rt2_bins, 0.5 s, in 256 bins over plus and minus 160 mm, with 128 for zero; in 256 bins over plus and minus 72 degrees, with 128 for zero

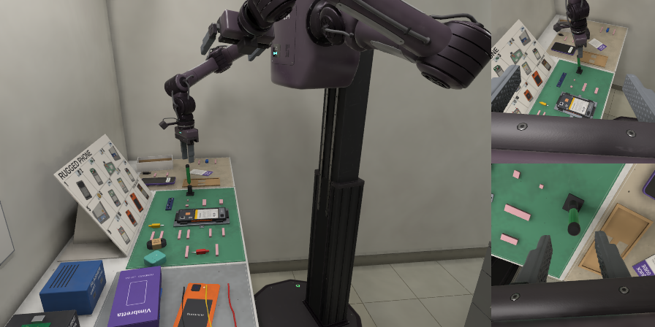R 408 -262 159, 0 0 -100, 31 -95 0, 45. L 352 173 557, 15 -88 -45, -99 -11 -13, 110. Base. Camera 566 939 562, -30 -89 -34, -95 32 0

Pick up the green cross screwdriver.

0 131 128 111 128 131 128 169 128 128 128 128 128 128 0 128 128 128
